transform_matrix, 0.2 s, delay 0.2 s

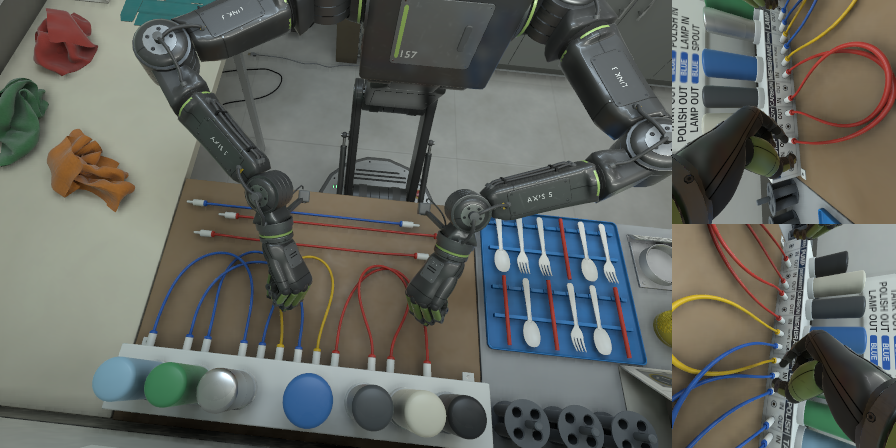R 582 -258 93, 50 -37 -78, 58 81 -1, 10, tips 15 30 124, 15 65 126, 7 43 74, -10 40 66, -22 39 59. L 583 44 93, 49 38 -79, -61 79 1, 10, tips 16 -30 124, 16 -65 126, 6 -44 74, -10 -41 66, -21 -39 59. Base. Camera 724 -156 810, -40 -1 -92, -9 100 3
right matrix: -0.642 0.580 0.501 0.582 0.447 0.815 -0.370 -0.258 -0.623 -0.014 -0.782 0.093; gripper: 0.010; thumb: 0.015 0.030 0.124; index: 0.015 0.065 0.126; middle: 0.007 0.043 0.074; ring: -0.010 0.040 0.066; little: -0.022 0.039 0.059
left matrix: -0.625 -0.610 0.487 0.583 -0.477 0.792 0.380 0.044 -0.618 0.005 -0.786 0.093; gripper: 0.010; thumb: 0.016 -0.030 0.124; index: 0.016 -0.065 0.126; middle: 0.006 -0.044 0.074; ring: -0.010 -0.041 0.066; little: -0.021 -0.039 0.059
base: 0.000 0.000 0.000

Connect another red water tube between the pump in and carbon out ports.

right matrix: -0.393 0.866 0.310 0.536 0.665 0.500 -0.554 -0.321 -0.635 -0.011 -0.772 0.087; middle: 0.006 0.044 0.073; ring: -0.010 0.040 0.067; little: -0.021 0.039 0.059
left matrix: -0.380 -0.874 0.303 0.538 -0.678 0.486 0.552 0.041 -0.629 0.004 -0.777 0.086; index: 0.015 -0.064 0.126; ring: -0.010 -0.041 0.065
